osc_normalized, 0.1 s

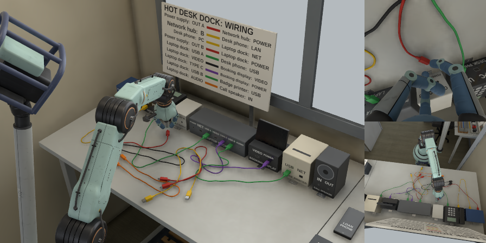R 594 213 41, 17 16 -97, 68 70 23, 29, tips 0 28 102, 17 10 147, -17 10 147. Base. Camera -495 -911 1179, 59 56 -58, 65 -75 -7

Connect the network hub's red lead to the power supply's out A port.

[-0.006, -0.004, -0.008, -0.001, 0.007, -0.007, 0.59, 0.000, 0.000, 0.000, 0.000, 0.000, 0.000, 0.000, 0.000, 0.000, 0.000, 0.000, 0.000]
